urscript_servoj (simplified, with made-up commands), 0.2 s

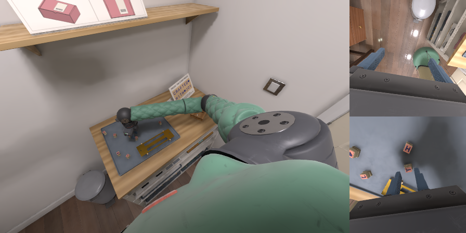R joints 46 38 -70 111 55 -92 23, 637 -106 63, 0 0 -100, 68 -73 0, 33. L joints -9 83 3 128 81 -89 38, 522 507 284, 0 0 -100, 0 -100 0, 110. Torso joints 827. Base. Head -38 49. Camera 121 -44 782, 50 -41 -76, -62 -78 1
right: servoj([0.8024, 0.6717, -1.2289, 1.9399, 0.9617, -1.6091, 0.4024])
right: rq_move(179)
left: servoj([-0.1574, 1.4507, 0.0499, 2.2405, 1.4063, -1.5578, 0.6590])
left: rq_move(0)
set_torso([0.827])
set_base([0.000, 0.000, 0.0000])
set_head([-0.6717, 0.8620])

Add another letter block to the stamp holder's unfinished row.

right: servoj([0.8015, 0.6740, -1.2284, 1.9406, 0.9617, -1.6079, 0.4014])
set_base([0.000, 0.000, -0.0002])
set_head([-0.6698, 0.8618])
